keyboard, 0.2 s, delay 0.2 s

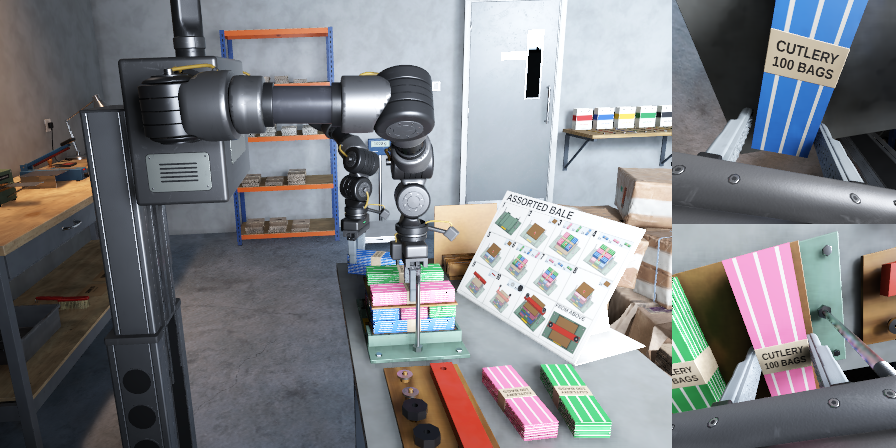R 150 466 1112, 0 100 0, 6 0 -100, 49. L 46 534 1557, 0 100 -1, -36 -1 -93, 67. Base. Camera 583, -1 27 96, 100 3 0

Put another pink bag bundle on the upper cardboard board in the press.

R> f1 z18 L> x22
